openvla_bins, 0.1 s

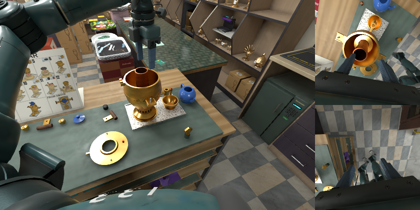R 386 107 223, 0 72 69, 53 59 -61, 72. L -41 -157 510, 0 71 71, 58 58 -57, 66. Base. Head 23 44. Camera 543, 0 -72 -70

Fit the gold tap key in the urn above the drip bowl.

128 128 128 128 128 128 166 142 140 126 126 130 130 153 128 128 128 128 128
